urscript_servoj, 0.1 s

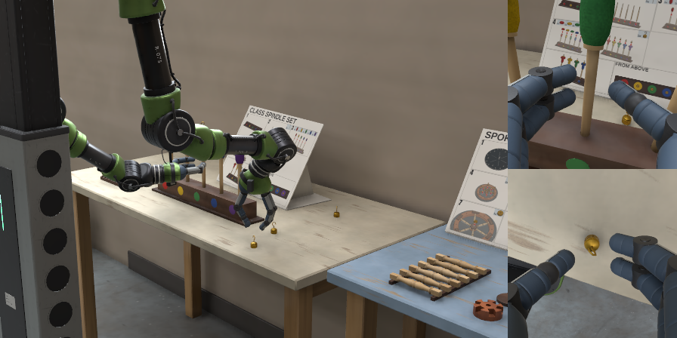R joints 11 3 78 32 -104 56, 437 -236 68, 1 -1 -100, 41 -91 1, 30, tips 0 -24 146, 12 23 146, -12 23 147. L joints -9 -6 60 141 -43 -60, 558 135 145, 99 10 0, 10 -99 0, 27, tips 0 23 145, 12 -22 146, -12 -22 147. Torso joints 773. Base. Camera -946 -1530 740, 70 66 -26, 68 -73 0
servoj([0.1968, 0.0534, 1.3660, 0.5590, -1.8174, 0.9738]) # right
rq_move(195) # right
set_thumb([0.000, -0.024, 0.146]) # right
set_index([0.012, 0.023, 0.146]) # right
set_middle([-0.012, 0.023, 0.147]) # right
servoj([-0.1542, -0.1114, 1.0508, 2.4691, -0.7526, -1.0483]) # left
rq_move(200) # left
set_thumb([0.000, 0.023, 0.145]) # left
set_index([0.012, -0.022, 0.146]) # left
set_middle([-0.012, -0.022, 0.147]) # left
set_torso([0.773])
set_base([0.000, 0.000, 0.0000])

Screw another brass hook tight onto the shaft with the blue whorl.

servoj([0.1958, 0.0536, 1.3671, 0.5559, -1.8230, 0.9686]) # right
set_thumb([0.000, 0.022, 0.145]) # left
set_base([0.000, 0.000, -0.0001])
